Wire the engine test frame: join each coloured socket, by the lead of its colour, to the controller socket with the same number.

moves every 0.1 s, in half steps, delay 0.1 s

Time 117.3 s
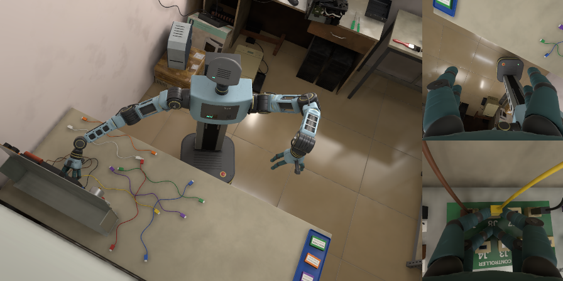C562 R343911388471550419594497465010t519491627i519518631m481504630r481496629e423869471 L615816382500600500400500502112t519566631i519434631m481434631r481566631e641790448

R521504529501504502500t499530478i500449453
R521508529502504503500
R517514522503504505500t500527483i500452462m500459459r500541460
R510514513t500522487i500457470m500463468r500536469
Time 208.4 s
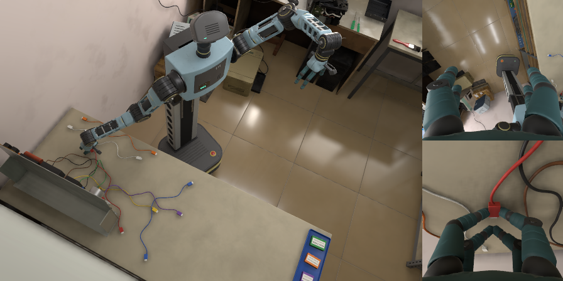C562 R356925446473594520441500419011t518489628i519516631m481506630r481496630e438852465 L638771472500600500423500436112t519566631i519434631m481434631r481566631e614745539

Rt500496500i500505500m500505500r500496500
Rt500489501i500508500m500513500r500485500
Rt500489502i500509500m500513501r500485500
Rt500495502i500508500
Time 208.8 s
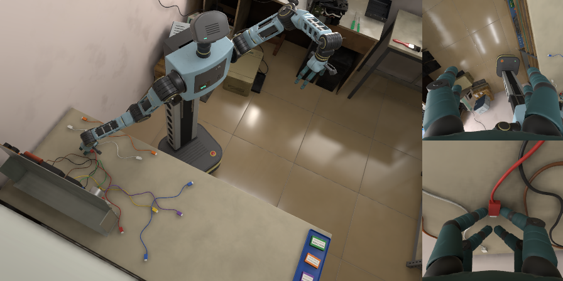C562 R356926446473594520441500419023t519483629i519521631m481512630r481489631e438851465 L638771472500600500423500436112t519566631i519434631m481434631r481566631e614745539

R501500502i500506500
Rm500503500
hold
Ri500497500
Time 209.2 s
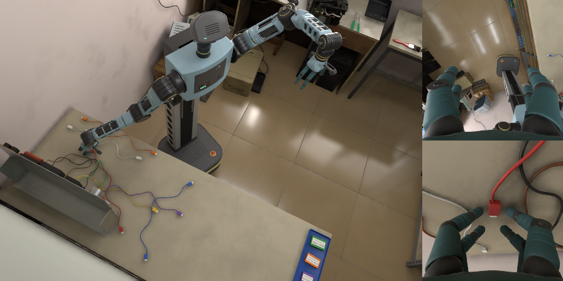C562 R357926446473594520441500419036t519478631i519530631m481522631r481478631e438852465 L638771472500600500423500436112t519566631i519434631m481434631r481566631e614745539

Ri500496500
Ri500495500
R500496500i500495500
R502482499t500502499m500496499r500503499
R505464497502500503500t500506499i500493498m500490498r500509498
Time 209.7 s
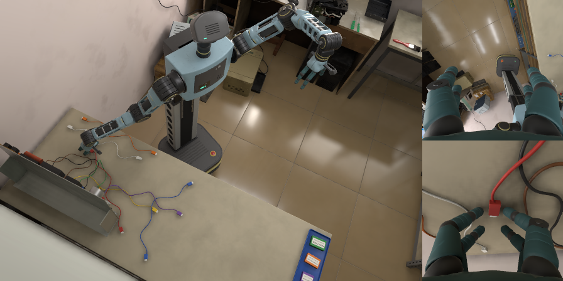C562 R357925446473594520441500419031t519478631i519524631m481523631r481478631e438852465 L638771472500600500423500436112t519566631i519434631m481434631r481566631e614745539

R509446492509504511500t500499500i500499500m500501500r500499500
R516436488519508521500r500497501e535518505
R521438484529512532500t500497501m500505501e539520496
R522444483535514538500
